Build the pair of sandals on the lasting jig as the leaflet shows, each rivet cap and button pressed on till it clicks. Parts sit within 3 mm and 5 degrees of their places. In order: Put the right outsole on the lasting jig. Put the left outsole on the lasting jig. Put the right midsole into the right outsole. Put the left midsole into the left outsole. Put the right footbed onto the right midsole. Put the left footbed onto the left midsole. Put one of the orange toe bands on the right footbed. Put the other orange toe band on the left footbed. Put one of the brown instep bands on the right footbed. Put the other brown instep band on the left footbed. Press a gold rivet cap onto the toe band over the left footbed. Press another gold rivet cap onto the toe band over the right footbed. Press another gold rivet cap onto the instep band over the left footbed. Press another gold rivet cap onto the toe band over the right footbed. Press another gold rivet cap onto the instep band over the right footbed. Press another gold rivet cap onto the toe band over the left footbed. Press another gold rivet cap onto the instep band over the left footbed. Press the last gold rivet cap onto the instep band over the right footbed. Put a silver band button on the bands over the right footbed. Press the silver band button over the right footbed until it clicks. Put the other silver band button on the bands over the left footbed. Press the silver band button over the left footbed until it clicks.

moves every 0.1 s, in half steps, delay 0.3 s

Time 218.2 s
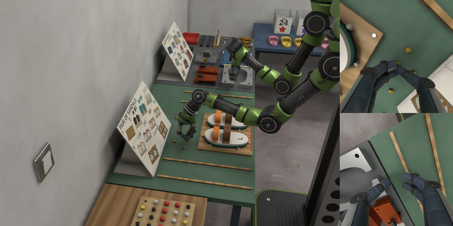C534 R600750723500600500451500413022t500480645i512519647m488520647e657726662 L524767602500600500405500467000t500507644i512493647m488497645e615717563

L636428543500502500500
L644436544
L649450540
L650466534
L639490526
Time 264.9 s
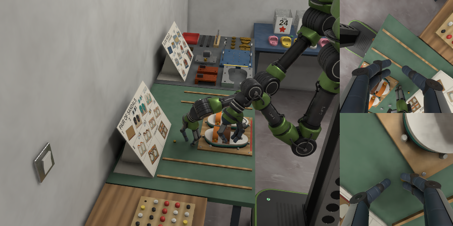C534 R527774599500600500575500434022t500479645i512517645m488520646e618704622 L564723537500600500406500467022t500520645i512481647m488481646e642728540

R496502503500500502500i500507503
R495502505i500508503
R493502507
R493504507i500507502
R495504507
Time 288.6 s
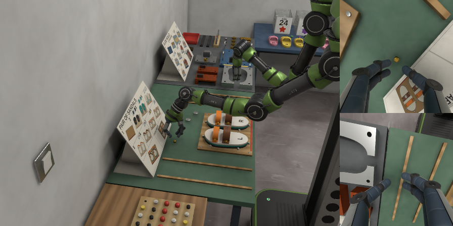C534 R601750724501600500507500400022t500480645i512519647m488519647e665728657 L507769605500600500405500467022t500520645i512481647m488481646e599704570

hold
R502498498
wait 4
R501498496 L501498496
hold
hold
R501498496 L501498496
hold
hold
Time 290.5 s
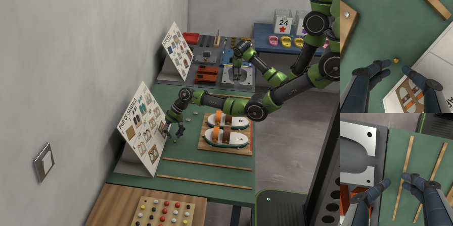C534 R601750724501600500507500400022t500480645i512519647m488519647e665728657 L507770605500600500405500467022t500520645i512481647m488481646e599704570

L504504497
hold
hold
L502498498
hold
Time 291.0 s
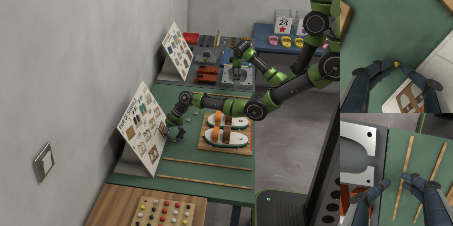C534 R601750724501600500507500400022t500480645i512519647m488519647e665728657 L507775605500600500405500467022t500520645i512481647m488481646e599704570

hold
Lt500495500i500505500m500505500
hold
Lt500495500i500505500
Lt500495500i500506500m500505500
Lt500495500i500505500m500505500
Lt500495500i500506500m500505500
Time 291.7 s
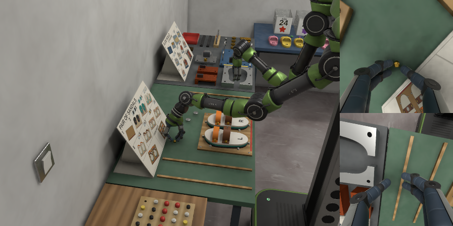C534 R601750724501600500507500400022t500480645i512519647m488519647e665728657 L507775605500600500405500467015t500517645i512485647m488484647e599704570

Lt500495500i500506500m500505500
Lt500497500i500503500m500505500
Lt500501500i500500499m500505500
Lt500498499i500503498m500501499
Lt500494498i500506498m500502499
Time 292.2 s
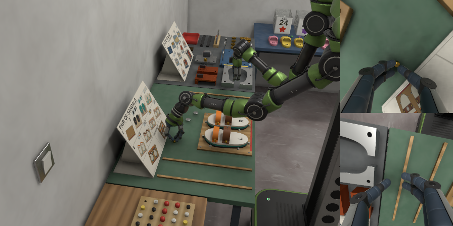C534 R601750724501600500507500400022t500480645i512519647m488519647e665728657 L507775605500600500405500467002t500510646i512491648m488491647e599704570

Lt500493497i500507498m500502498
hold
hold
hold
L502488498t500495498i500505498m500501500
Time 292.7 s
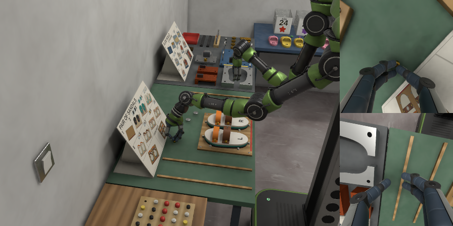C534 R601750724501600500507500400022t500480645i512519647m488519647e665728657 L507775605500600500405500467000t500507644i512493647m488495645e599704570

L504474499i500506498m500502500
L514456508t500494497i500507497m500502499
L532444519t500493497i500508497m500503499
L560438538
L587440556t500492496i500509496m500503498
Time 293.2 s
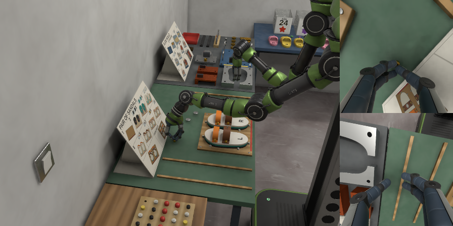C534 R601750724501600500507500400022t500480645i512519647m488519647e665728657 L507773605500600500405500467000t500507644i512493647m488496645e599704570

L608442572t500492497
L625448584m500503499
L634452590500500500500
L638456591
L638456591
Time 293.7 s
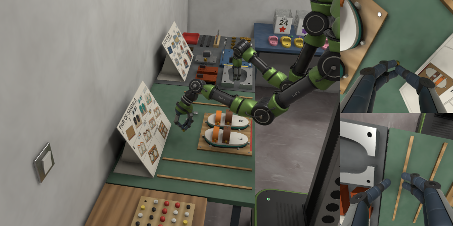C534 R601750724501600500507500400022t500480645i512519647m488519647e665728657 L521761614500600500405500467000t500506644i512492647m488497644e608710571

L638458593
L640458593
L640462593
L640466593
L640476589
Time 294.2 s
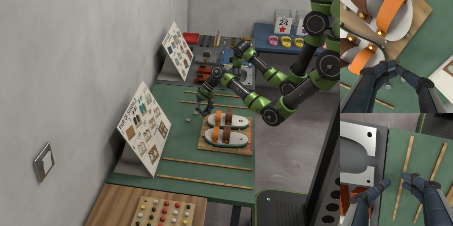C534 R601750724501600500507500400022t500480645i512519647m488519647e665728657 L551752634499600500405499468000t500506644i512492647m488497645e624716576

L629496577
L612520559
L577540535
L546548518
L521538504
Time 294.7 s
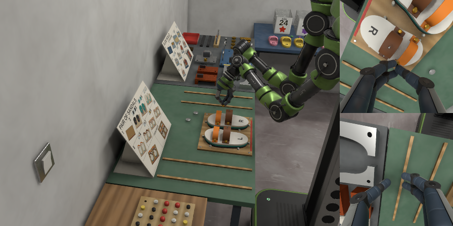C534 R601750724501600500507500400022t500480645i512519647m488519647e664728657 L576748650499600500405499467000t500506644i512492647m488497645e632716582

hold
L504508499500500500500
hold
hold
hold
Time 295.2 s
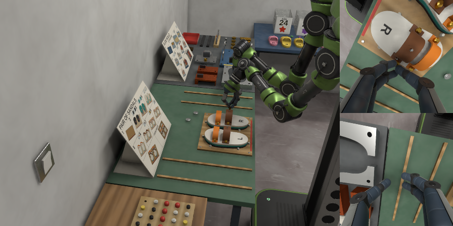C534 R601750724501600500507500400022t500480645i512519647m488519647e664728657 L583755653500600500405500467000t500506644i512492647m488497645e636717582

hold
L500500498
L500504498
L500508498
L500512498
L500514498
L500514500
